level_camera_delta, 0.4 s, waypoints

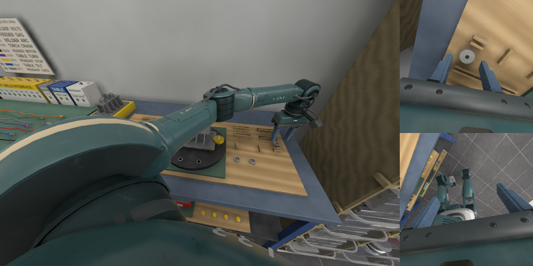R 325 97 -42, 0 100 0, 66 0 -76, 110. L 343 383 425, -1 100 0, -100 -1 -9, 52. Base. Head 49 40. Camera 440, 0 64 77, 100 0 0

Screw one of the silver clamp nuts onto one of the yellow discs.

R500500500 L500513500 B500500500
